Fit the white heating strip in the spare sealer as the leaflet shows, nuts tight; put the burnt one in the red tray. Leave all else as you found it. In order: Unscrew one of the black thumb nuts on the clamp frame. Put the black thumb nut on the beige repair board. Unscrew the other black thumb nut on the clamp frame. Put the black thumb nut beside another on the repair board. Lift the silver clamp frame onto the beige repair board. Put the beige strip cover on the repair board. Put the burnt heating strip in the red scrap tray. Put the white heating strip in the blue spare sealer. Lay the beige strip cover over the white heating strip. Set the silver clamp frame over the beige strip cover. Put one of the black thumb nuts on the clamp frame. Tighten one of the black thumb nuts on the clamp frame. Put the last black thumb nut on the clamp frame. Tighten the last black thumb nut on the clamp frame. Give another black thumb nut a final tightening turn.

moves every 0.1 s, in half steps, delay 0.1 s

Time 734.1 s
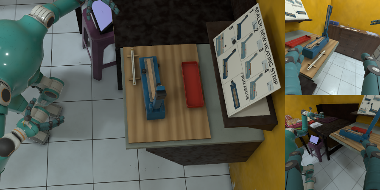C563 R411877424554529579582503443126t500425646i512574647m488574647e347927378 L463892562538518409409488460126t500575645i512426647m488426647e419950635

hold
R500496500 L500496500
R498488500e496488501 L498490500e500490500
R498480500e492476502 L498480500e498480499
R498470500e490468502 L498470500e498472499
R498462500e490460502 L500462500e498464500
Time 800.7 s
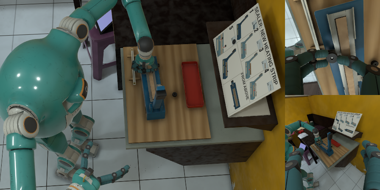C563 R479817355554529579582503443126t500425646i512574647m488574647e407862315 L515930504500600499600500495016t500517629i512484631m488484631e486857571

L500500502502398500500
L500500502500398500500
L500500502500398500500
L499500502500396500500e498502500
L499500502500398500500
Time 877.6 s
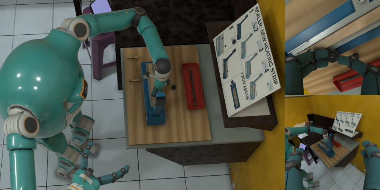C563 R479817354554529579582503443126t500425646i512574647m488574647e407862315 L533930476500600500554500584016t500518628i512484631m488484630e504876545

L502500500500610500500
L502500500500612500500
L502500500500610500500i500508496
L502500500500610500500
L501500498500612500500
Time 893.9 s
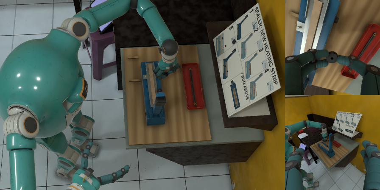C563 R479817355554529579582503443126t500425646i512574647m488574647e407862315 L539919493501600500588499547016t500518629i512484631m488484631e500856557

L429498512500418500500
L429500512500418500500
L431500514500422502500
L447500510500438502500
L464500506500458500500
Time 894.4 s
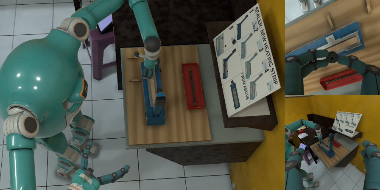C563 R479817355554529579582503443126t500425646i512574647m488574647e407862315 L520918496500600500531500595016t500518629i512484631m488484631e493851565

L482502502498478500500
hold
L500500500500500502500
hold
hold
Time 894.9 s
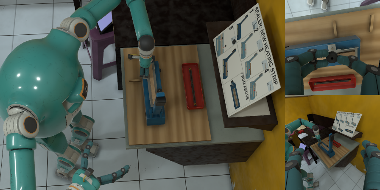C563 R479817355554529579582503443126t500425646i512574647m488574647e407862315 L515918497500600500512500599016t500518629i512484631m488484631e491850567

L502518500500488500500
L504534499500476500500e503512497
L504540499500478500500
L503536497500488498500
L500528498500494500500
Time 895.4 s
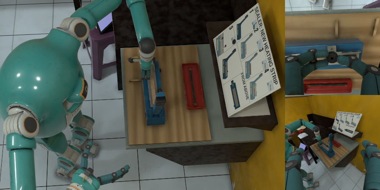C563 R479817355554529579582503443126t500425646i512574647m488574647e407862315 L516925497500600500499500600016t500518629i512484631m488484631e492854566

L500516500
L500512500t500494497i500508495m500507496
L500512500
L500512500
L500510500
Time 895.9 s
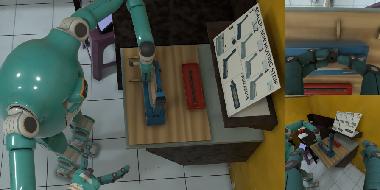C563 R479817354554529579582503443126t500425646i512574647m488574647e407862315 L516929497500600500497500600016t500518629i512484631m488485631e492856566

hold
hold
hold
L500500502500546500500
L500498502500594500500t500494498i500506497m500506497
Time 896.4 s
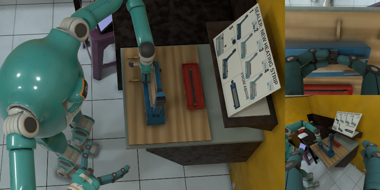C563 R479817354554529579582503443126t500425646i512574647m488574647e407862315 L516931497500600500497500600016t500518629i512485631m488485631e492857566

L502498501500610500500
L502498501500610500500
L502498501500612500500t500493497i500508496m500507496
L502498500500612500500e504488499
L502498500500610500500
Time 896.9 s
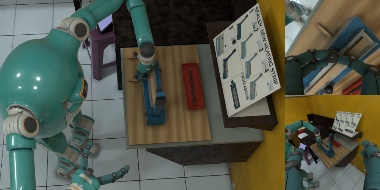C563 R479817354554529579582503443126t500425646i512574647m488574647e407862315 L516930497500600500581500559016t500517629i512484631m488484631e493856566

L502498500498610500500
L502498500498612500500
L501498498500612498500
L501498498500612498500
L501498498500612500500
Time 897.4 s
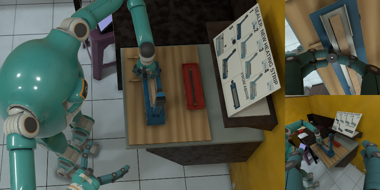C563 R479817355554529579582503443126t500425646i512574647m488574647e407862315 L516930496500600500591500459016t500517629i512484631m488484631e493854565

L501498498500610500500e503488497
L500498498500610500500
L500498498498612500500
L500498498498612500500
L500498498500610500500
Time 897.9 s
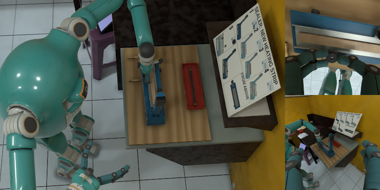C563 R479817355554529579582503443126t500425646i512574647m488574647e407862315 L516930496500600500510500400016t500517629i512484631m488484631e494852565

L500498498500610500500
L500498498500612500500
L498498499500612500500
L498498499500612500500e502488500
L498498500499612502500
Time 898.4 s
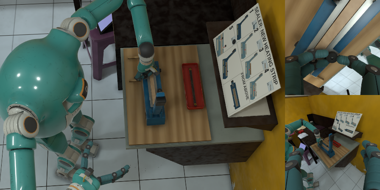C563 R479817355554529579582503443126t500425646i512574647m488574647e407862315 L516931497501600500413501450016t500517629i512484631m488484631e494851565

L498498500500612502500
L498498500500610500500
L498498500500610500500
L498498500500612500500
L500498500500614500500
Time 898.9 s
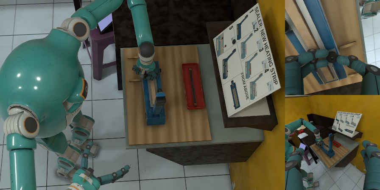C563 R479817355554529579582503443126t500425646i512574647m488574647e407862315 L516931497500600500413500550016t500517629i512484631m488484631e494850565

L500498500500606500500
L498498500500566500500e501490498
hold
L498498500
hold
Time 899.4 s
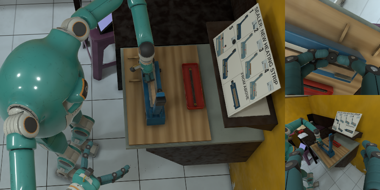C563 R479817354554529579582503443126t500425646i512574647m488574647e407862315 L516930497500600500458500591016t500517629i512484631m488484631e494849565

L498498500500500500500t500496498i500506497m500506497
L498498500500502500500t500499499i500502499m500502499
L498498500500504500500t500501500i500499500m500499500
L498496500500500500500t500502500i500498500m500498500
L500494500500488500500t500503500i500496500m500496500
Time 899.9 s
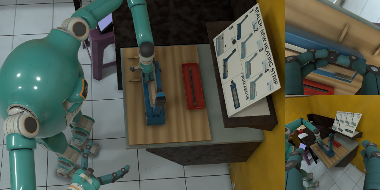C563 R479817355554529579582503443126t500425646i512574647m488574647e407862315 L516930497500600500460500592018t500518630i512483631m488484632e494849565

L500494500500450500500t500504500i500496500
L500498500500410500500t500502500m500496500
L500500500500392500500m500498499
L500500498500390500500i500500499
L500500498500390500500i500500499
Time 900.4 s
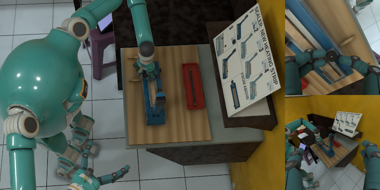C563 R479817355554529579582503443126t500425646i512574647m488574647e407862315 L516929497500600500411500546025t500522629i512479632m488479631e494849565

L500500498500390500500
L500500500500388500500e501500498
L501500498500388500500
L501500498500390500500
L500500500500390500500
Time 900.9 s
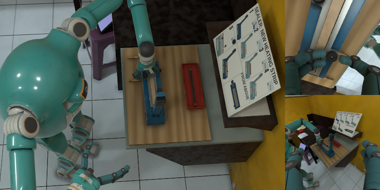C563 R479817354554529579582503443126t500425646i512574647m488574647e407862315 L516930496500600500415500447025t500521629i512479631m488479631e494850565

L500500500500388500500
L500500500500388500500
L502500500502390500500e502498500
L502500500502390500500
L502500500500390500500
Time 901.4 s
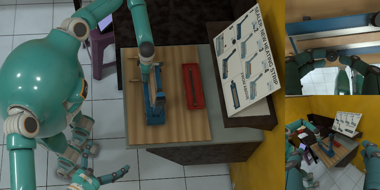C563 R479817355554529579582503443126t500425646i512574647m488574647e407862315 L516929496500600500504500400025t500521629i512479631m488479631e494851565

L500502502500390500500
L502500501500388500500
L502500500500388500500
L500500500500390500500
L500500502500390500500
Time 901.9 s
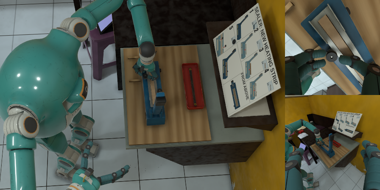C563 R479817354554529579582503443126t500425646i512574647m488574647e407862315 L516930496500600500588500453025t500521629i512479631m488479631e493853565

L500500502500390500500e500498500
L500500502500390500500
L500500500500390500500
L498500500500390500500
L498500500500388500500
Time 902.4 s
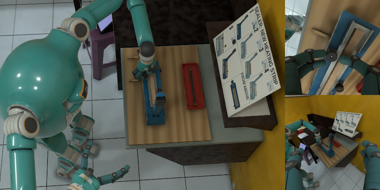C563 R479817354554529579582503443126t500425646i512574647m488574647e407862315 L516930497500600500585500552025t500521629i512479631m488479631e493854566

L499500502500388500500
L500502500500388500500
L500502500500398500500e500502500
L498502500500436502500
hold
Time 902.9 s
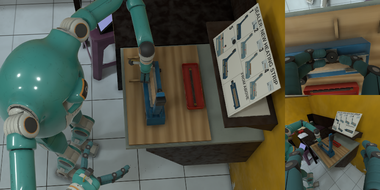C563 R479817355554529579582503443126t500425646i512574647m488574647e407862315 L516930497500600500504500600025t500521629i512479631m488479631e492856566

L500500500500496500500
hold
hold
L500502500500498500500t500496500i500504500m500504500
L500502502500496500500t500495500i500505500m500505500
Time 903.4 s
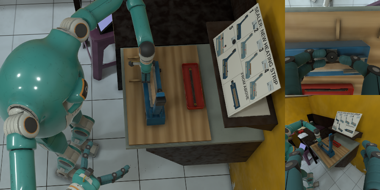C563 R479817354554529579582503443126t500425646i512574647m488574647e407862315 L516930497500600500499500600025t500521629i512479631m488479631e492856566

L500502502i500505500m500505500
L500502500500506500500t500497500i500505500m500505500
L500502500500546500500t500502500i500501500m500502500
L500502500500588500500t500499499i500502499m500502499
L500502500500608500500t500496497i500504497m500504498
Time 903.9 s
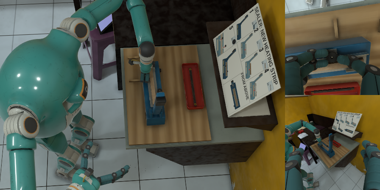C563 R479817354554529579582503443126t500425646i512574647m488574647e407862315 L516930497500600500521500598018t500518630i512483631m488484631e492856566

L500500500500612500500t500493496i500506497m500505497
L502500501500612500500i500506497e503492495
L502500500500612500500t500493497i500507497m500506497
L502500500500610500500
L502500500500612500500
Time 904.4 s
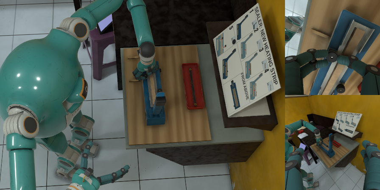C563 R479817354554529579582503443126t500425646i512574647m488574647e407862315 L516930496500600500595500531016t500517629i512483631m488484631e493854565

L502500500500612500500m500507497
L502500500500612500500e503490497
L502500500500612500500
L502500500498612499500
L500500500498612499500
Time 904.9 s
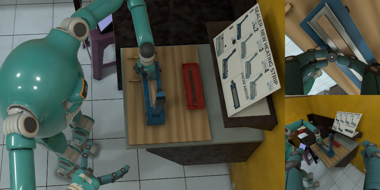C563 R479817354554529579582503443126t500425646i512574647m488574647e407862315 L516930496500600500574500433016t500517629i512483631m488484631e494853565

L500500500500610500500
L502500500500612500500
L500500498500612500500
L500500498498612500500e502490500
L500500498498612500500
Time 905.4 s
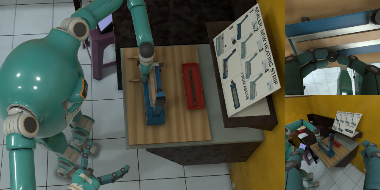C563 R479817355554529579582503443126t500425646i512574647m488574647e407862315 L516930496500600500478500402016t500517629i512483631m488484631e494852565

L500500500500610500500
L500500500500610500500
L500500500498612500500
L500500500498612500500
L500500500500610500500
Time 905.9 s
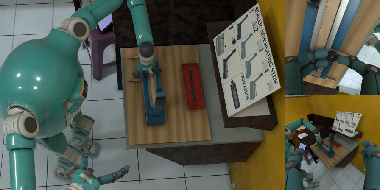C563 R479817355554529579582503443126t500425646i512574647m488574647e407862315 L516930497500600500405500470016t500517629i512483631m488484631e494851565

L500500500500612500500e502488500
L500500500500612500500
L500500500500612500500
L500500500500612500500
L500500500500604500500
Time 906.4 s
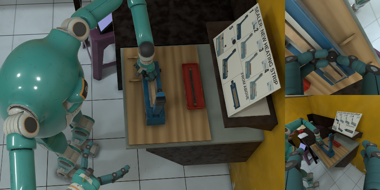C563 R479817355554529579582503443126t500425646i512574647m488574647e407862315 L516930497500600500426500568016t500517629i512483631m488484631e494849565

L498500500500566500500
L498500500
hold
hold
L498500500500502502500t500497498i500504498m500504498
L498498500500504502500t500501500i500501500m500501500
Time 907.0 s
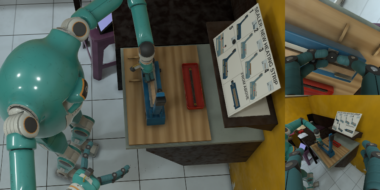C563 R479817354554529579582503443126t500425646i512574647m488574647e407862315 L516930497501600500459500591016t500517629i512483631m488484631e494849565

L498496500500500500500t500502500i500498500m500498500
L498494500500488500500t500503500i500497500m500497500
L498496500500450500500t500504500i500496500m500496500
L500498500500410500500t500503500m500496500
L500500498500392500500
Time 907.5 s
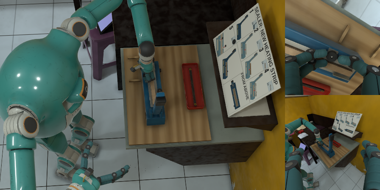C563 R479817354554529579582503443126t500425646i512574647m488574647e407862315 L516929497500600500446500584021t500520629i512481631m488482631e494848565

L500500498502390500500i500499499e503498497
L500500498502388500500i500500499
L500498498500390500500
L500500500500390500500
L500500500500390500500
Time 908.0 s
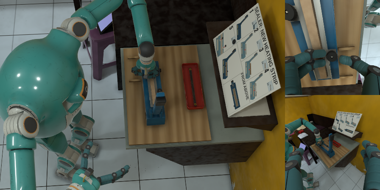C563 R479817354554529579582503443126t500425646i512574647m488574647e407862315 L516929496500600500400500496026t500522629i512479630m488479631e494849565

L501502498500388500500
L501502498500390500500
L502500500500390500500
L500500500502388500500e500498502
L500500500502388500500m500501499
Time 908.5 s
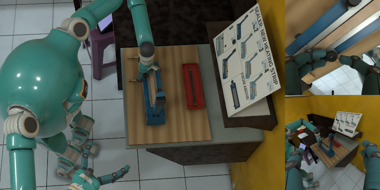C563 R479817354554529579582503443126t500425646i512574647m488574647e407862315 L516929496500600499453499412026t500522629i512479630m488479631e494851565

L502500500500390500500
L502500501500390500500
L502500501500388500500
L502500500500390500500
L500500500500390500500
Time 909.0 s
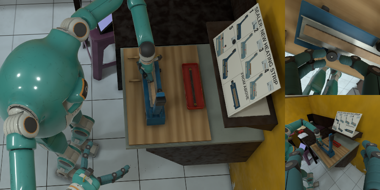C563 R479817355554529579582503443126t500425646i512574647m488574647e407862315 L516929496500600500553500415025t500522629i512479630m488480630e493852565

L500500502502388500500e500500500
L500500502502390500500
L500500500500390500500
L500502500500390500500
L500500502500390500500
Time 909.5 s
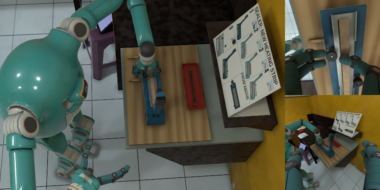C563 R479817354554529579582503443126t500425646i512574647m488574647e407862315 L516930496500600500600500504025t500522629i512479630m488480630e493853565

L499500502500388500500e499500502
L498500500500388500500
L500500500500390500500
L500500500500390500500
L498502500500396500500
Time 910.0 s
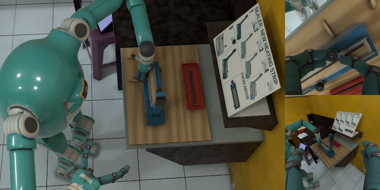C563 R479817354554529579582503443126t500425646i512574647m488574647e407862315 L516929497500600500547500588025t500522629i512479630m488480630e492854566

L498502500500436500500
L500502500500478500500
L500500500
hold
L500500502500500500500t500496500i500504500m500504500
L500502502500498500500t500495500i500505500m500505500
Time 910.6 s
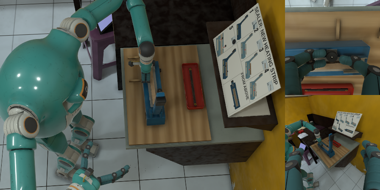C563 R479817354554529579582503443126t500425646i512574647m488574647e407862315 L516930497500600500499500600025t500522629i512479630m488480630e492856566

L500504500500496502500e502494500
L500502500500496502500t500497500i500505500m500505500
L500500500500506500500t500502500i500501500m500500501
L500502500500546500500t500499499i500502499m500502499
L500502502500588500500t500496497i500504497m500504497
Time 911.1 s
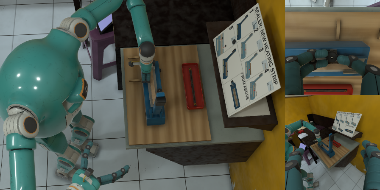C563 R479817354554529579582503443126t500425646i512574647m488574647e407862315 L516930497500600500499500600017t500518630i512483631m488484631e492855566

L500502500500606500500t500494497i500505497m500505497
L502500500500610500500i500506497m500505497
L502500500498612500500
L502500500498612500500t500494498i500507497m500507497
L502500500500610500500e503490497
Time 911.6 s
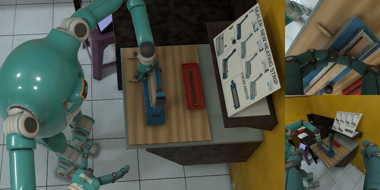C563 R479817354554529579582503443126t500425646i512574647m488574647e407862315 L516930497500600500586501550016t500517628i512483631m488484630e493854566

L502500500500612500500
L500500500500612500500
L500500498500610500500
L500500498498612500500
L500500498498612500500
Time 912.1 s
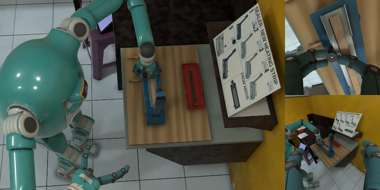C563 R479817354554529579582503443126t500425646i512574647m488574647e407862315 L516930496500600500592501460016t500517629i512483631m488484631e494853565

L500500498500612500500
L500500498500612500500e504490499
L500500498498612500500
L500500498498610500500
L498500500498612500500
